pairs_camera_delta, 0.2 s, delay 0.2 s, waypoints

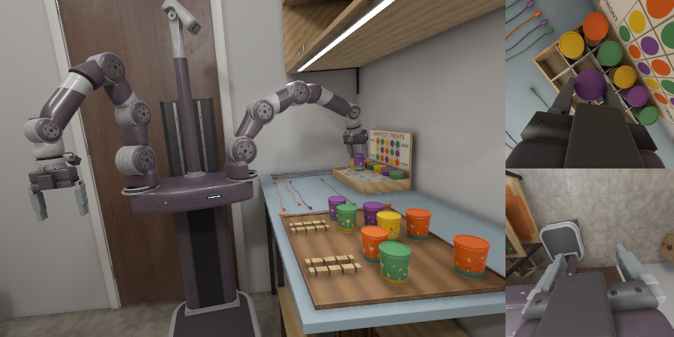R -521 121 715, 8 98 20, -98 11 -15, 94. L 494 -62 1213, 34 82 46, 74 7 -67, 54. Base. Camera 347, -8 -98 -20

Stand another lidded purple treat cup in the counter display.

R: position x=+0 y=+0 z=-1 | L: position x=+11 y=+0 z=+19 rotation rx=+0.4 ry=-0.2 rz=-0.5 grip=-3 | base forward=+0 left=+0 turn_left=+0.0
